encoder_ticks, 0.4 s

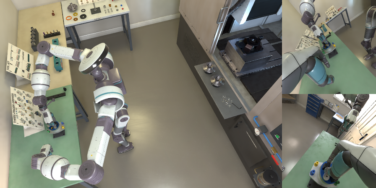R joints 102 36 -115 111 101 -35 -21, 523 31 172, -4 -3 -100, 6 100 -3, 8, tips 22 38 153, 24 76 155, 9 56 78. L joints 111 71 -121 107 125 -52 -69, 545 327 212, 3 1 -100, -6 100 1, 19, tips 22 -31 153, 23 -85 155, 9 -55 93. Torso joints 570. Base. Camera -76 993 1805, -11 -52 -84, -96 28 -5
3204,2456,741,3312,3200,1654,1811,8,22,38,153,24,76,155,9,56,78,3308,2854,675,3264,3467,1455,1260,19,22,-31,153,23,-85,155,9,-55,93,570,0,0,2048

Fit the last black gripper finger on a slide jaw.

3208,2458,746,3315,3205,1648,1811,12,22,36,153,23,80,155,9,54,86,3308,2854,675,3264,3467,1455,1260,19,22,-31,153,22,-85,154,9,-55,93,570,0,0,2048
